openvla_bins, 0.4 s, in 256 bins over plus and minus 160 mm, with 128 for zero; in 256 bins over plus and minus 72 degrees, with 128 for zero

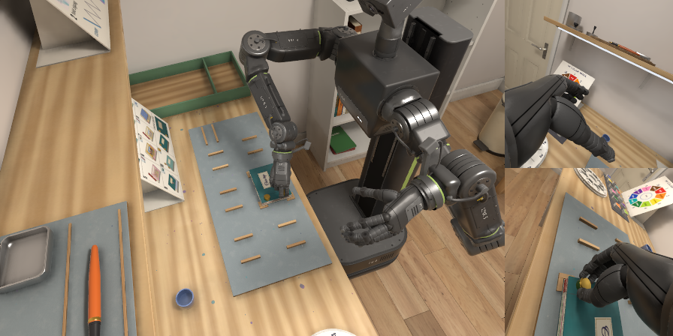R 106 76 1110, 7 64 77, -15 77 -62, 13, tips 11 26 104, 20 51 106, 5 52 105, -8 35 47, -19 35 43. L 184 77 620, -82 6 57, 39 -67 63, 81, tips 13 10 103, 18 -89 104, 3 -90 105, -11 -90 102, -24 -88 86. Base. Camera 946, -7 -64 -76

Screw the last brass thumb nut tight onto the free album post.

128 128 128 133 176 186 1 128 128 128 128 128 128 128 128 128 128 128 128 128 128 128 128 128 128 128 128 128 255 128 128 128 128 128 128 128 128 128 128 128 128 128 128 128 128 128 128
